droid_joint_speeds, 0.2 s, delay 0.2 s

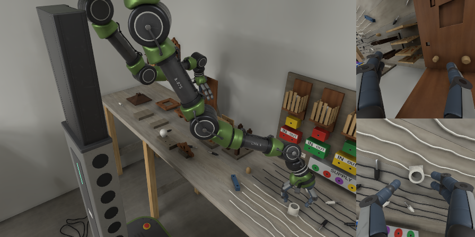R joints 37 20 54 -28 -40 -136, 496 -579 870, 0 -1 -100, -42 91 -1, 63, tips 0 -41 145, 12 39 146, -12 39 146. L joints -2 25 71 -8 -86 -103, 639 144 1015, -2 -51 -86, 31 82 -49, 126, tips 0 76 145, 12 -74 147, -12 -74 147. Torso joints 824. Base. Camera -332 -938 1711, 50 71 -50, 81 -59 -3

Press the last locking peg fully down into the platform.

[0.00, 0.01, -0.01, 0.00, 0.00, 0.00, 0.50, 0.000, 0.000, 0.000, 0.000, 0.000, 0.000, 0.000, 0.000, 0.000, 0.00, 0.01, -0.26, 0.00, 0.24, 0.04, 0.00, 0.000, 0.000, 0.000, 0.000, 0.000, 0.000, 0.000, 0.000, 0.000, 0.000, 0.000, 0.000, 0.00]
